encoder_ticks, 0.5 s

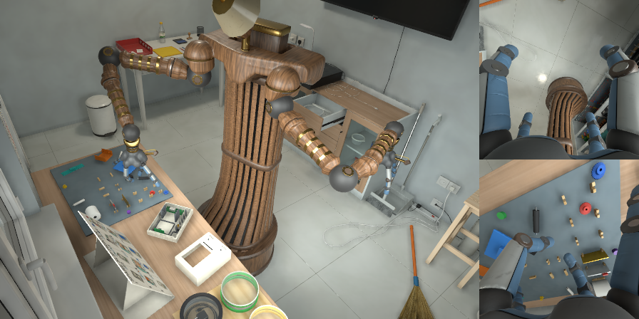R joints 59 102 -124 127 76 -58 62, 511 -319 92, 2 -6 -100, 99 13 1, 35, tips 0 -27 179, 146 0 157, 0 27 179, -146 0 158. L joints 62 76 87 115 -79 -99 53, -153 714 211, 0 -1 -100, 66 75 0, 195, tips 0 110 179, 110 0 179, 0 -110 179, -110 0 179. Torso joints 346. Base. Camera 1322 837 1279, -66 -42 -62, -58 82 6
2715,3209,636,3491,2914,1386,2751,35,0,-27,179,146,0,157,0,27,179,-146,0,158,2751,2913,3035,3359,1150,921,2650,195,0,110,179,110,0,179,0,-110,179,-110,0,179,346,0,0,2048

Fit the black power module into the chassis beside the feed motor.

2792,3217,579,3469,2877,1424,2580,35,0,-27,179,146,0,157,0,27,179,-146,0,158,2749,2913,3035,3360,1151,922,2651,195,0,110,179,110,0,179,0,-110,179,-110,0,179,347,0,0,2048
